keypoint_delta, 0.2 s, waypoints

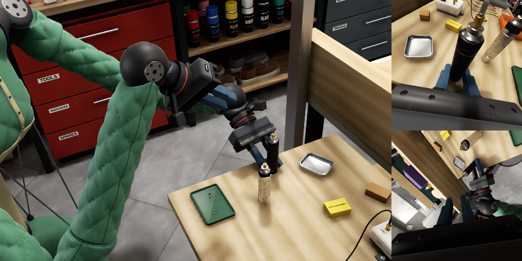R 19 517 748, 70 64 32, -71 69 16, 18. L 128 759 800, 45 50 -74, -85 0 -53, 27. Camera 778, -5 62 78, 100 9 0

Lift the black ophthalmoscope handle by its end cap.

R500500500 L499499500523499513477499485
